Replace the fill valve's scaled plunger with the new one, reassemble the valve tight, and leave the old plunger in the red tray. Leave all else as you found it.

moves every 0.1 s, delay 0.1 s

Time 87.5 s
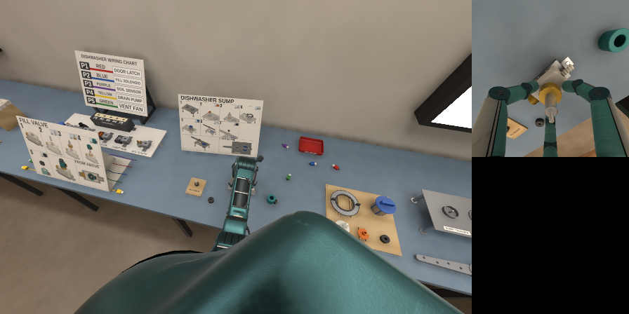C555 R506697354500600496505496400046t500469653i527516653m473516653e496641274 E451554

hold
Rt500506500i495497500m505497500
R500500501500499500500
R500500501500498499500t500506500m505497500
R500500500500498500500t500501500i495497500m505497500
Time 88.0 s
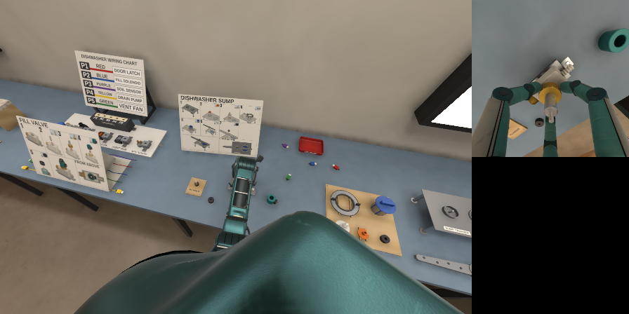C555 R506697354500600496506496400037t500474653i523513653m476514653e496641274 E451554

R499500499500496500500i495497500m501499500
R500500499500490500500t500507498i493496497m508495497
R500501499499474500500t500520492i479488488m522487488
R500500500499458500500t500526487i472484481m529483481
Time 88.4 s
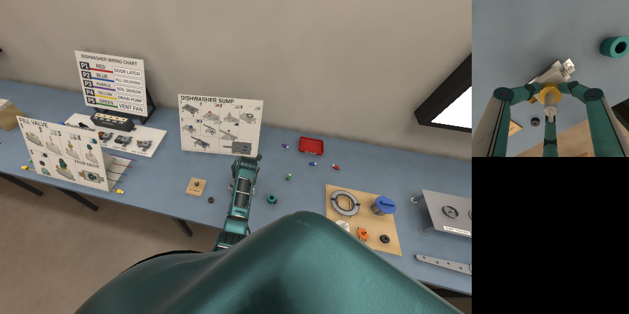C555 R506697354501600496518496402033t500474653i521512653m479512653e496641274 E451554

R499500500500450500500t500527486i471483480m529483480
R500499499500448501500t500529484i468481477m532481477
R500499499499448501500t500531483i465479474m535479474
R500499499499448500500t500532481i464479472m536479472
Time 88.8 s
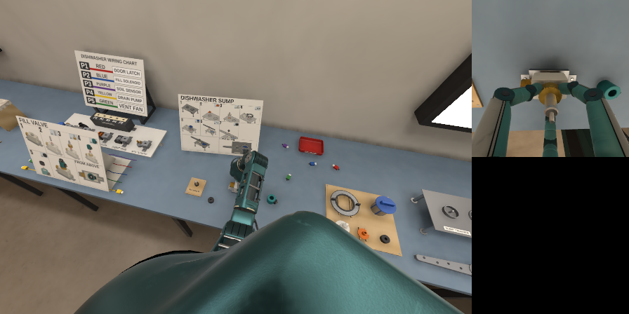C555 R506697354504600498580495440030t500476652i520512652m480512652e500638280 E451554

R500499499499448500500
R500499499499448500500
R500499499499449500500
R500499499499449500500
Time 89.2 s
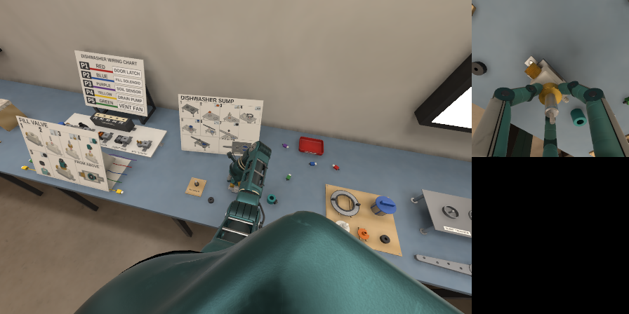C555 R506697354505600501599495514030t500477652i520512652m480512652e503630291 E451554

R500499499499449500500
R500498499499449500500
R500498499499449500500
R500499499500448500500
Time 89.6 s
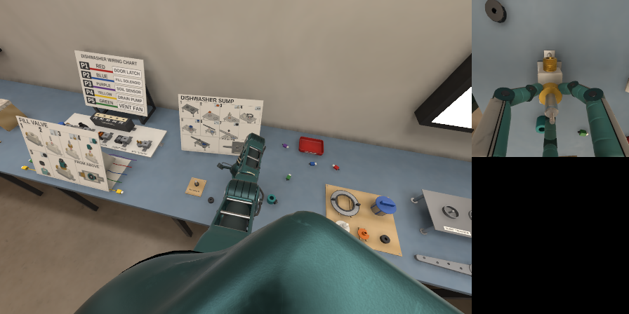C555 R506697354503600504561495579030t500477652i520512652m480512652e503620302 E451554

R500498499500448500500
R500498500500449499500
R500499500500449499500
R500499500500448499500
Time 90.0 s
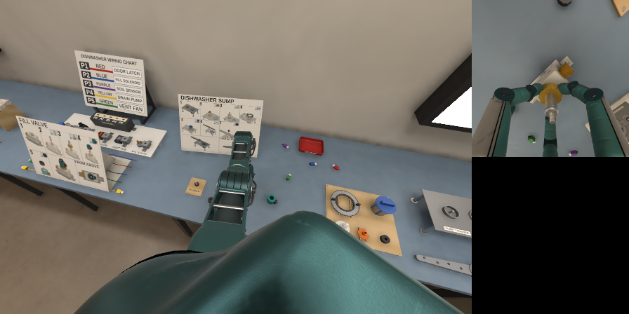C555 R506697354499600505489495599030t500477652i520512652m480512652e498616307 E451554

R500499500500448499500
R500499500500449500500
R500499500500449500500
R500499500501448500500
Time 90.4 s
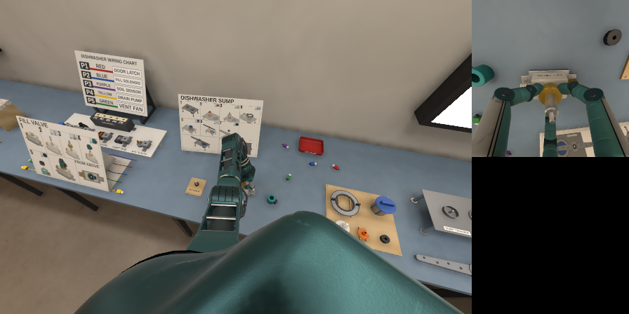C555 R506697354496600502423495563030t500477652i520512652m480512652e493624301 E451554

R500499500501448500500
R500499500501449500500
R500499500501449500500
R500499500501449500500t500531482i464478472m536478472
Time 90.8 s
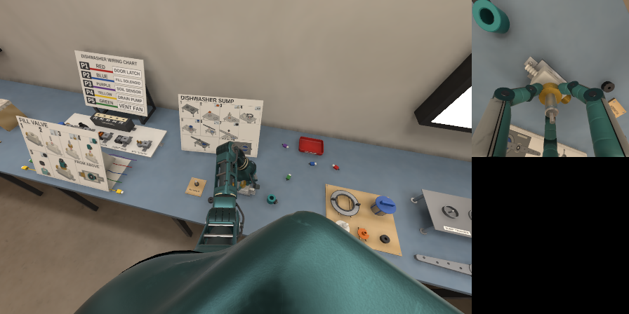C555 R506697354495600499401495491030t500477652i520512652m480512652e490634289 E451554

R500499500501448500500
R500499499500448500500
R499499499500449500500i464478472m536478472
R500499500501453500500i464478472m536478472
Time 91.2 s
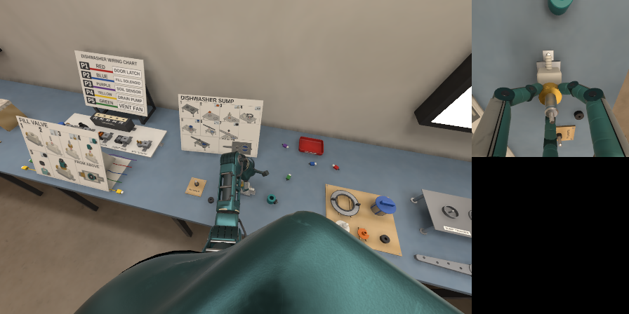C555 R506697354498600496436495423030t500477652i520512652m480512652e492640278 E451554

R500499500501470501500i464478471m536478472
Ri464478471m536478472
Rt500529484i467479475m534479475
R500499500500500500500t500526487i470481479m531481479
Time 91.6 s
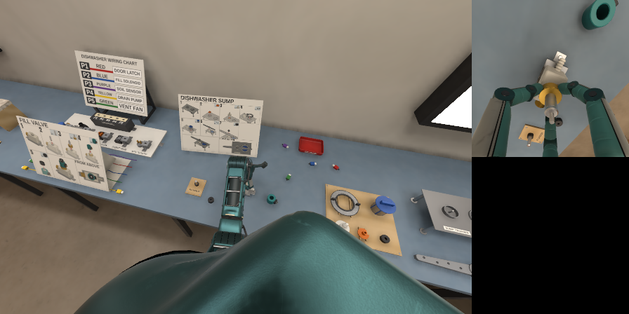C555 R506697354499600496467496406030t500477652i520512652m480512652e493641275 E451554

Rt500518492i479486488m521487488
R500499500500501500500t500506498i492495497m508495497
R500499500500502500500t500500499i500500501m500500501
R500499500500504500500t500499500i501500500m499500500
R500500500500508501500t500499499i501501499m499501499
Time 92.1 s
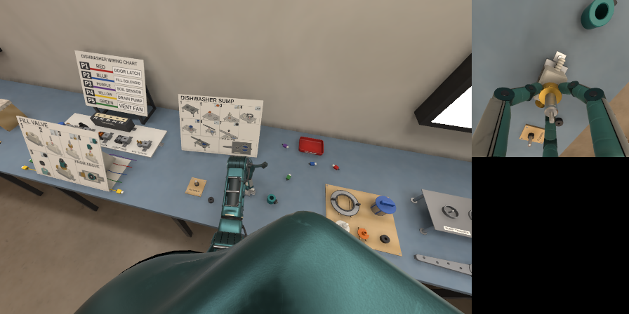C555 R506697354499600496466496406033t500475652i521512653m479512653e493641275 E451554

R500500499499525501500t500499500i501501499m499501499
R500500499499542500500t500495500i504502499m496502499
R500500500500550499500t500495500i505503500m495503500
R500500500500552499500i504502500m496502500
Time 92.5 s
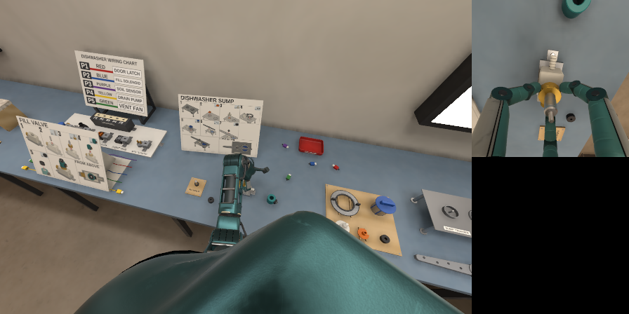C555 R506696354497600496435495424038t500472652i523514652m476514652e492640277 E451554

R500500500500552500500t500499500
R499500500500551500500
R500500500500551500500
R500500500500552500500
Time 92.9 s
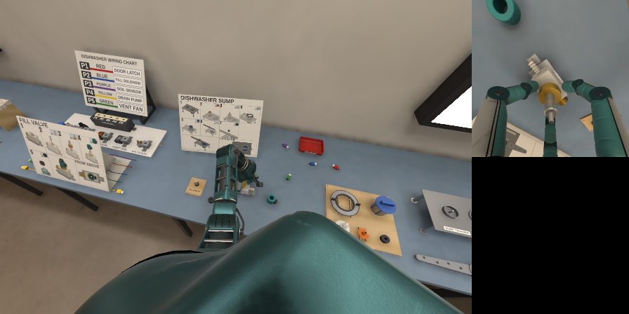C555 R506697354495600500400495492046t500469652i527516652m473516652e490635287 E451554

R500500501499552500500
R500499501499551500500
R500499500500551500500
R500500500500552500500
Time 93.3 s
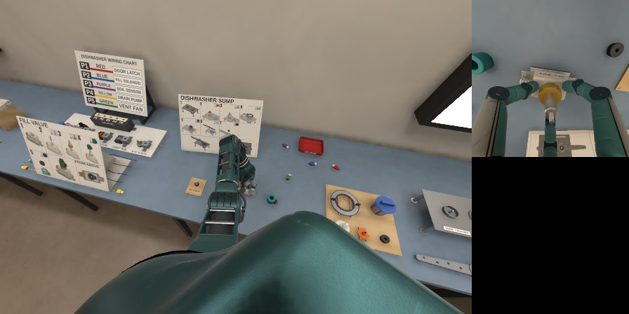C555 R506697354497600503424495564046t500469652i527516652m472516652e492625299 E451554

R501499500500552500500
R500499500500551500500
R500500499500551501500
R501500500500552501500
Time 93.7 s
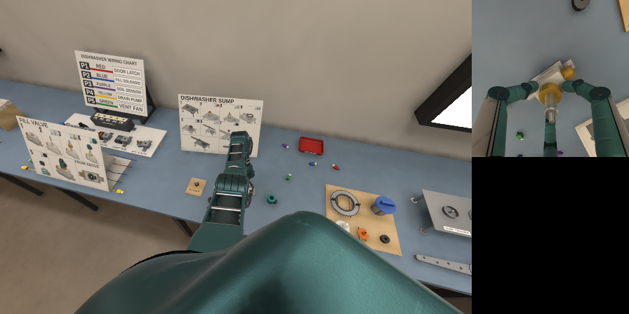C555 R506697354500600505491495599046t500469652i527516652m472516652e497616307 E451554

R501499500500552500500
R500499500500552500500
R500500499500551500500
R500501500501551500500
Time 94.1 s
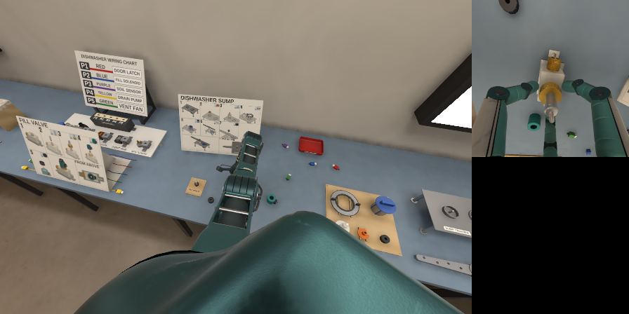C555 R506696354504600503563495577046t500469652i527516652m472516652e502619304 E451554

R500501500501552500500
R500500500501552501500
R500500499501551501500
R500500499500551500500
